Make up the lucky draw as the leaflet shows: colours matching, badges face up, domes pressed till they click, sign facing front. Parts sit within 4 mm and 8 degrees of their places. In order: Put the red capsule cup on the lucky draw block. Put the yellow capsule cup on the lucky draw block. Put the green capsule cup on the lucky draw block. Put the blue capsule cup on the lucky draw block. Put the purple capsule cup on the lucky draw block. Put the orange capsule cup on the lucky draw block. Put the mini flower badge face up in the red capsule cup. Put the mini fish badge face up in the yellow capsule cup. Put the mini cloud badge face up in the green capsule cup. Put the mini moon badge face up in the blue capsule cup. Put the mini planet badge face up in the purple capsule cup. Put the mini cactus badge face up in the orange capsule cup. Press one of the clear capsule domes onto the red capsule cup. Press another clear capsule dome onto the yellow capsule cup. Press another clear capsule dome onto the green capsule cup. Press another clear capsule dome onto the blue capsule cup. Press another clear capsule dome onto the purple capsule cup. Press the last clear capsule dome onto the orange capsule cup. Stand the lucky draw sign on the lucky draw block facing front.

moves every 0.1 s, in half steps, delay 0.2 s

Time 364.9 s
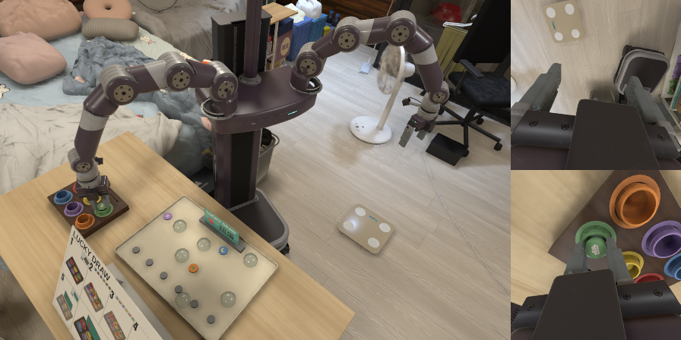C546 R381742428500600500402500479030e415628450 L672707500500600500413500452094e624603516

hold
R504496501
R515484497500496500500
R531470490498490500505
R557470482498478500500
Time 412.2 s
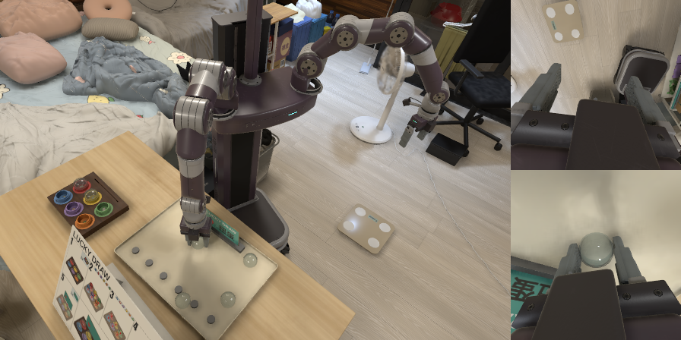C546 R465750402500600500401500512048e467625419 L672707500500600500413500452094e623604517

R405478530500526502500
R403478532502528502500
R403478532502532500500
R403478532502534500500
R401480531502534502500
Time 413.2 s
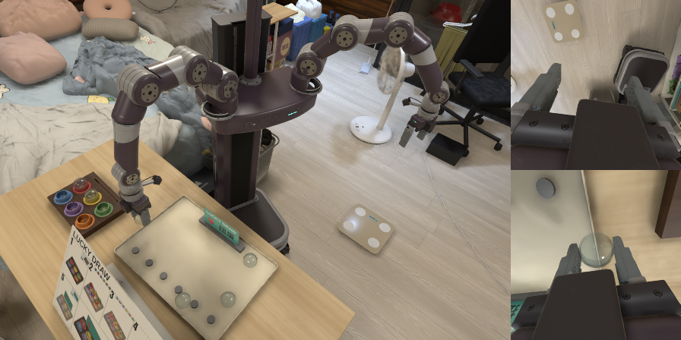C546 R413740418501600500424501565048e431618439 L672707500500600500413500452094e623604517

R401484531502530502500
R403488532500526502500
R409494531500522502500
R427502523500516502500
R451510516502510500500
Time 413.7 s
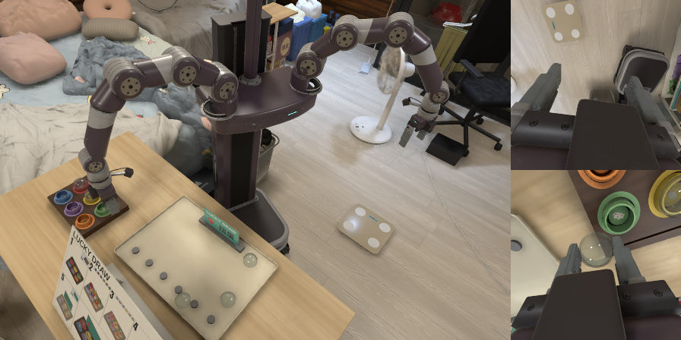C546 R387737425501600500443501582047e419622449 L672707500500600500413500452094e623604517

R475508509
R491502502500500502500
hold
R502498502
R502500502
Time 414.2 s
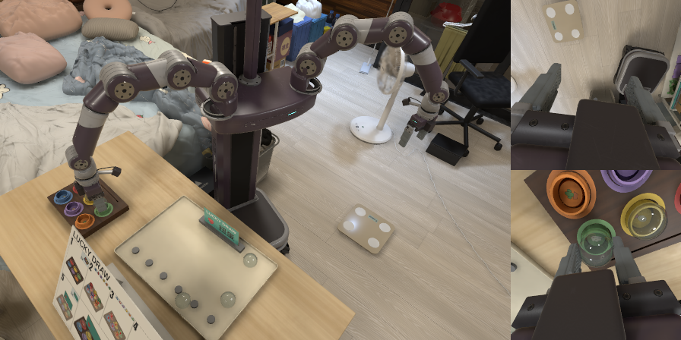C546 R380738427500600500447500585047e416626451 L672707500500600500413500452094e623604517

R502504502
R504510501
R504514501
R502514502
R500516502
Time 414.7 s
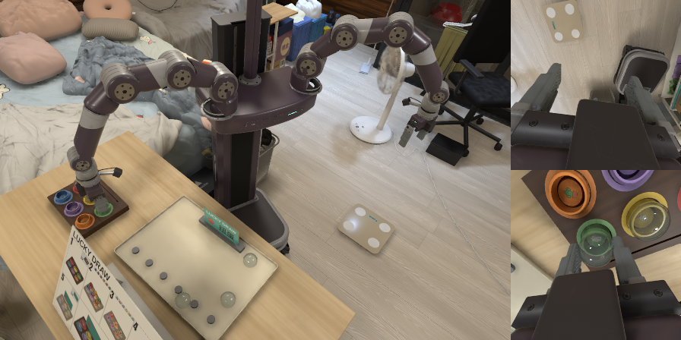C546 R381740427500600500447500585047e415627451 L672707500500600500413500452094e623604517

R500518502
R500520502
R502524502
R502526502
R502522500
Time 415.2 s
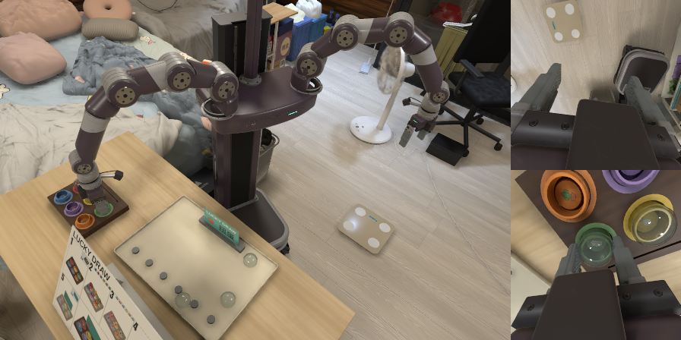C546 R381743428500600500447500585047e415630450 L672707500500600500413500452094e623604517

R502512500
R502502502
R502494502
R502490502
R502488502
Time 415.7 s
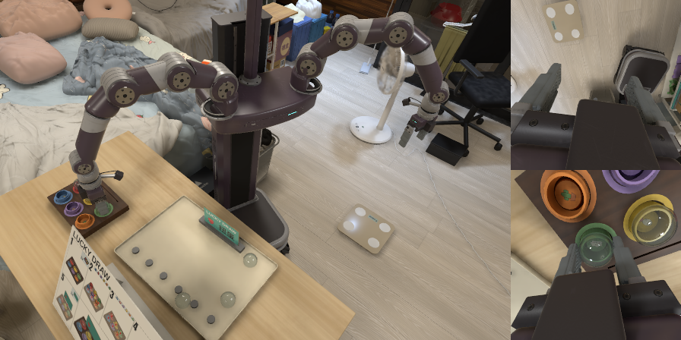C546 R381743428500600500447500585047e415629450 L672707500500600500413500452094e623604517

hold
hold
hold
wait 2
R502500500
hold
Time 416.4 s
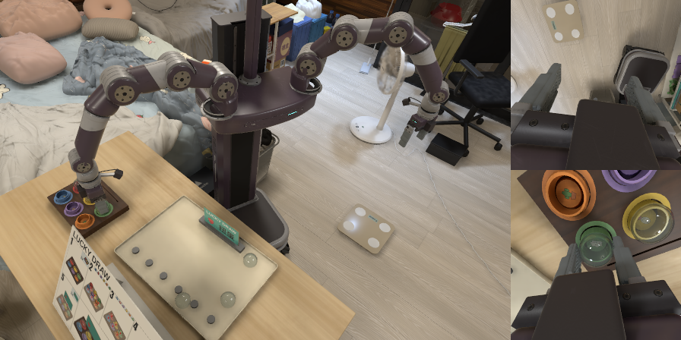C546 R381742428500600500447500584047e415628450 L672707500500600500413500452094e623604517

hold
R502506502
R502510502500500500513
hold
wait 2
R500492502
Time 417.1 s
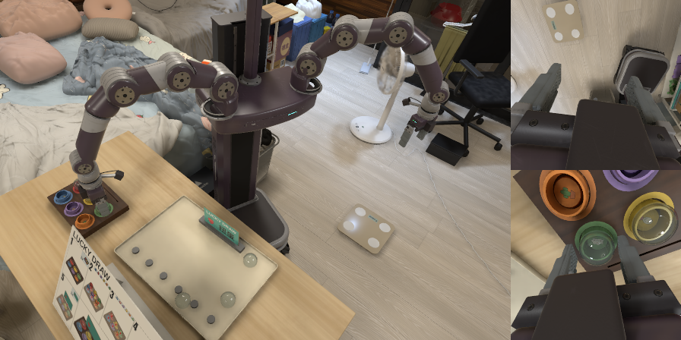C546 R381743428500600500446500584060e415630450 L672707500500600500413500452094e623604517

R500460502
R504432499
R520444484500496502500
R538472465498490502500
R560490444497482503500
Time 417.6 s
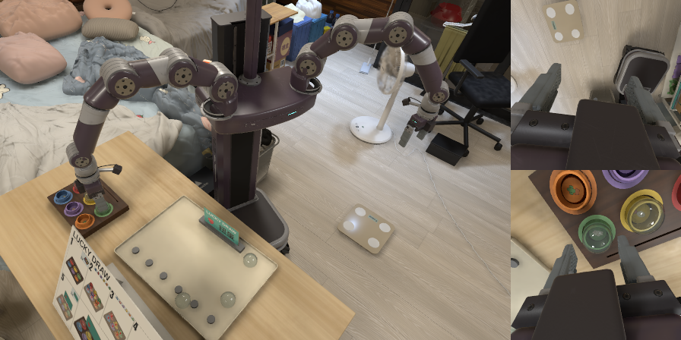C546 R383733426499600500445500584060e418621450 L672707500500600500413500452094e623604517

R573496430494476507496
R580500427492472507500
R580500427492468508500
R578500427490466508500
R573500428488464508500
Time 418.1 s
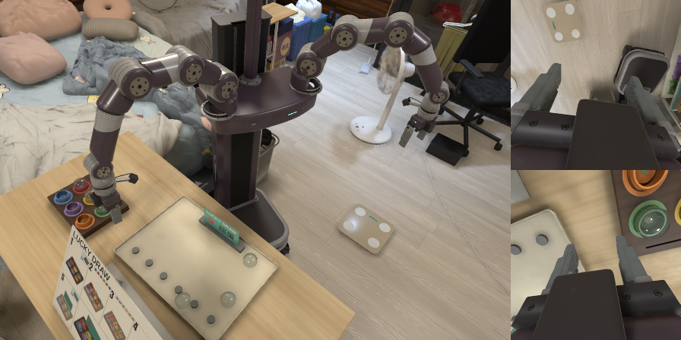C546 R402733408493600494428499569056e430616439 L672707500500600500413500452094e623604517

R572502434489464506500
R570502434489464506500
R570502434487464505500
R570502434485464503500
R570502434485466503500
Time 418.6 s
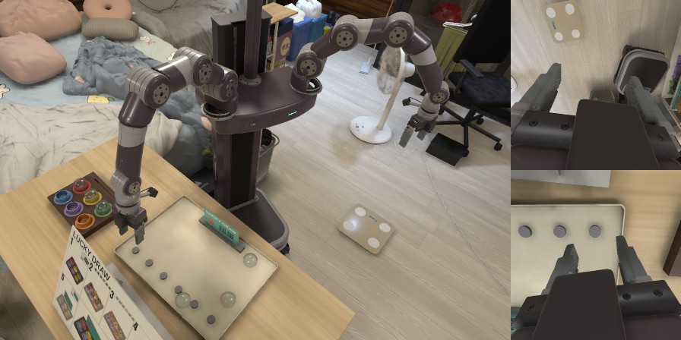C546 R422734389491598481409499541056e443616430 L672707500500600500413500452094e623604517

R572504432487466503500e541520480
R575506429487464501500e544528485 Le502498498
R578506427485464501500e545534490 Le502494498
R580504425484466500500
R582506424486468499500
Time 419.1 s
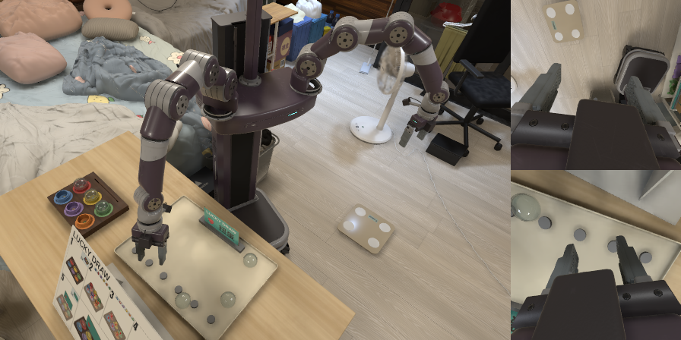C546 R442736371497595468400500510056e456622425 L672707500500600500413500452094e623604517

R580508425488470499500
R575512430490474498500
R559518445492482498500
R539522464494490499500
R518514482
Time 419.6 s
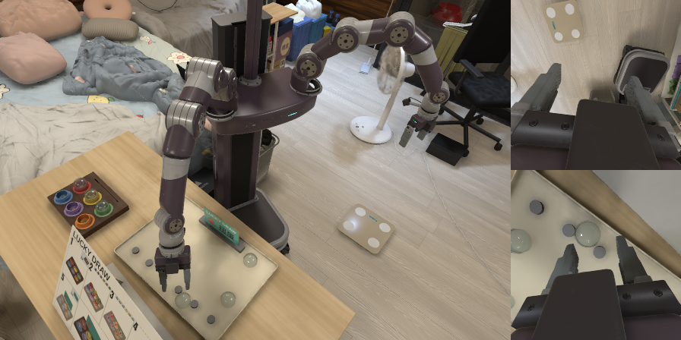C546 R461739354505592460401500486056e464631421 L672707500500600500413500452094e623604517

hold
hold
hold
hold
hold
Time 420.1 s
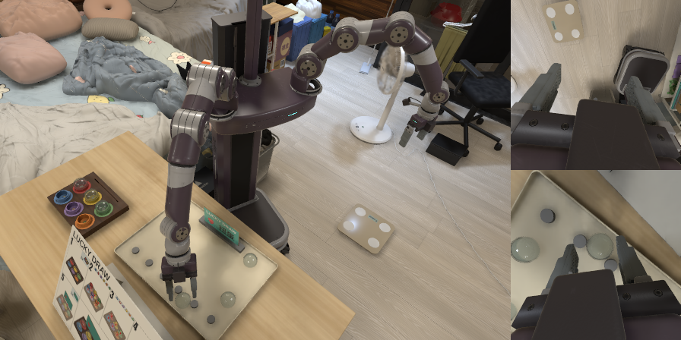C546 R465742350507591459401500483056e467636419 L672707500500600500413500452094e623604517

hold
R498498502
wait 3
R497506503
R495516505498498500500
R495526505
R498530502
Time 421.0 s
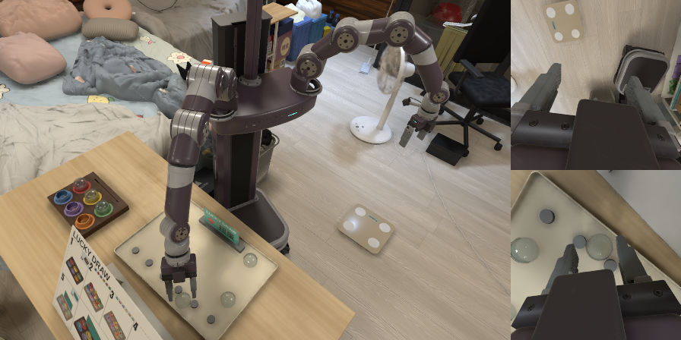C546 R464743350507591459401500483056e467638419 L672707500500600500413500452094e623604517

R498528502
R500522502
R500512502
R500506502
hold
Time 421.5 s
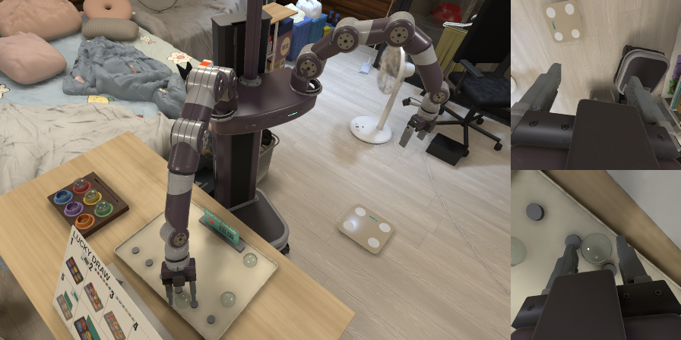C546 R464750351507591458402500483056e466644419 L672707500500600500413500452094e623604517

hold
hold
R500498502500500500460
R500498502500500500460
R500498502500500498460
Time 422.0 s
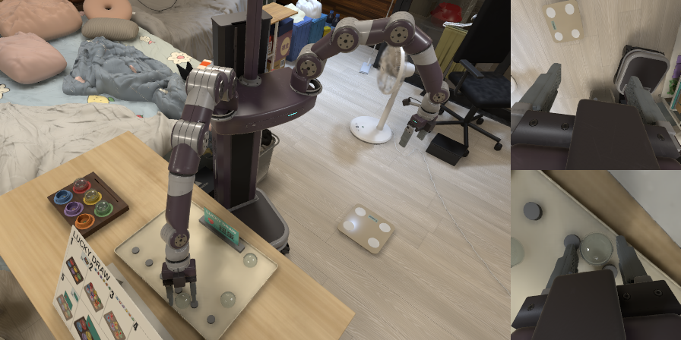C546 R464751351507590458402500483054e466645419 L672707500500600500413500452094e623604517

R500498502500500498490
R498494502500500500490
R497476503500502500490
R492458508
R473454531500504500500
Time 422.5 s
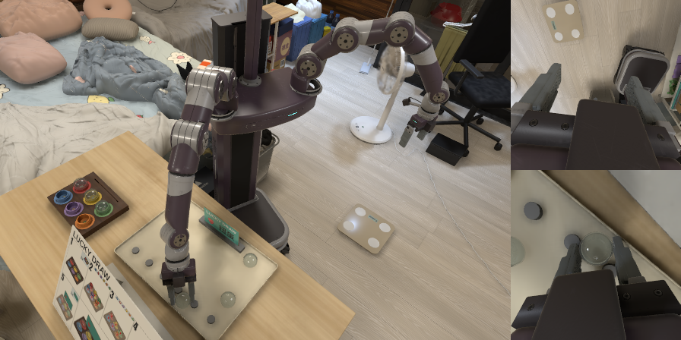C546 R464749351507590458401500483047e466643419 L672707500500600500413500452094e623604517

R451460555500508500500
R434472569500514500500
R424482575502518500500
R422488575502518500500
R422490575502520500500
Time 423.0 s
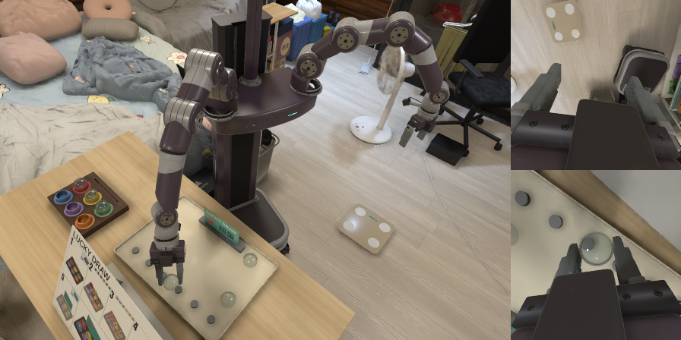C546 R450739364503590457400500493047e460633430 L672707500500600500413500452094e623604517

R420490575502524500500
R418488574502524500500
R416488574502524500500
R415490571500528500500
R415490569500528500500
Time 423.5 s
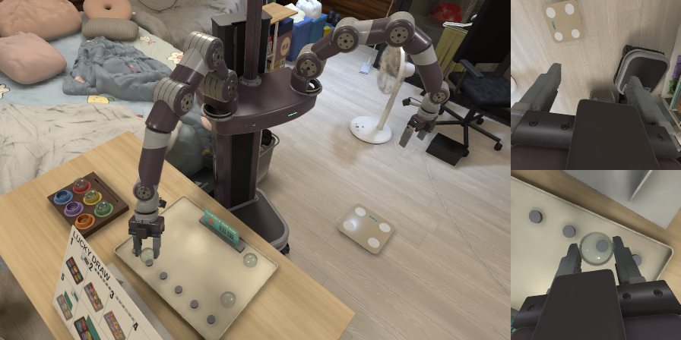C546 R428736384494590458401500514047e452628444 L672707500500600500413500452094e623604517

R413488569502528500500
R413488569502528500500
R412490567502528500500
R410490566502530500500e457486519 Le500502500
R410492566502530502500e457488519
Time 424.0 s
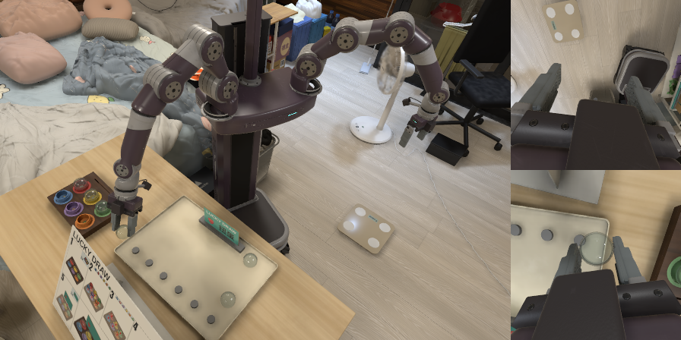C546 R407733400485590460407501537047e445626453 L672707500500600500413500452094e623604516

R408494564502530502500
R409494562502528500500
R409496562500526500500
R407498561500526500500
R405500559502526500500
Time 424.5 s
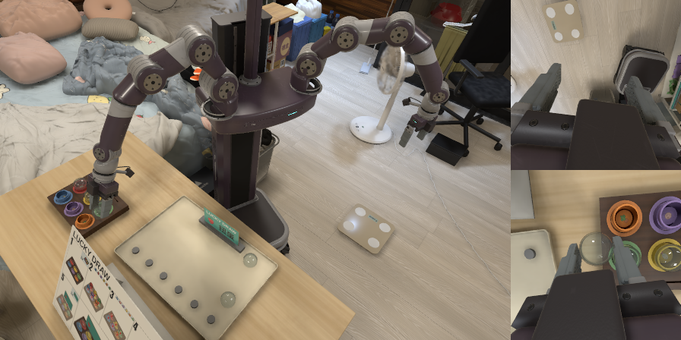C546 R380731417475591466421501562047e430624460 L672707500500600500413500452094e623604516

R405500557502524502500
R406500555502522502500
R406498555500520502500
R408502553500518500500
R414508547502514500500
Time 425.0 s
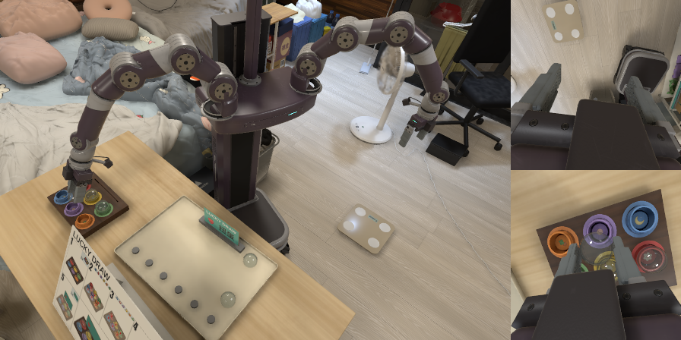C546 R357732431468591472435501576047e417625464 L672707500500600500413500452094e623604516

R437522533502510502500
R463530518500506502500
R486522509
hold
hold
